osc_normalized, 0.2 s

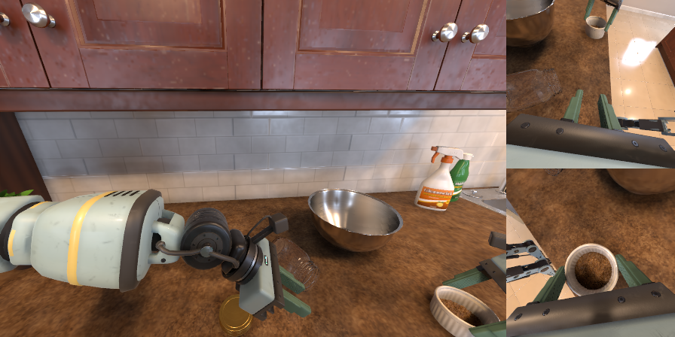R 413 -462 955, 29 50 -82, 87 -49 0, 89. L 426 -115 1014, -6 -73 -68, -99 10 -2, 29. Camera 210 -9 1344, 93 -10 -34, -10 -99 0

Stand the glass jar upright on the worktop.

[0.000, 0.000, 0.000, 0.000, 0.000, 0.000, -0.44, 0.068, 0.001, 0.097, 0.164, -0.123, -0.238, -0.12]
